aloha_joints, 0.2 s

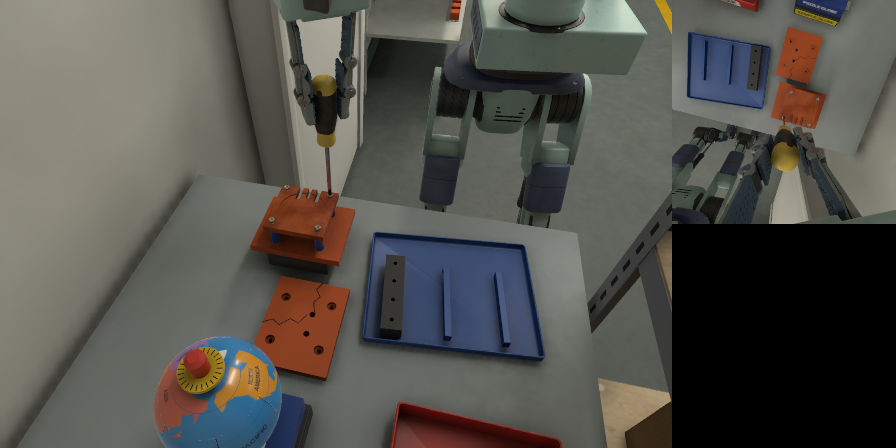R joints 77 35 52 92 -30 67 -43, 418 -336 266, 0 -1 -100, 42 -91 1, 32. Torso joints 397. Base. Camera 902 -241 589, -65 -12 -75, -14 99 -3
[1.349, 0.614, 0.914, 1.613, -0.527, 1.171, -0.750, 0.23, 0.397, 0.000, 0.000, 0.000]

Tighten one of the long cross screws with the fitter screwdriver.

[1.282, 0.570, 0.793, 1.616, -0.445, 1.131, -0.354, 0.17, 0.397, 0.000, 0.000, 0.000]
